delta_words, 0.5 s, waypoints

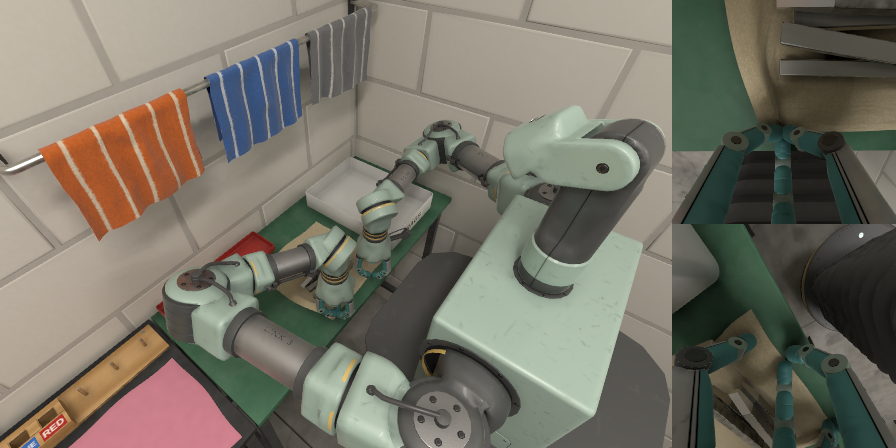R 74 791 585, -1 100 1, -16 0 -99, 27, tips 0 -42 147, 10 6 146, -9 6 146. L -21 791 468, 0 100 0, 16 0 99, 0, tips 0 6 146, 6 -5 145, -8 -6 146. Base. Camera 1625, -2 72 70, 100 3 0

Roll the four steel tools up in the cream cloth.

R left 3 down 3 tipnear 1 ccw 1 close 25t500509500i492496500m506495500 L left 1 down 5 away 3 tipaway 0t500494501i497504502m507505501 B500500500
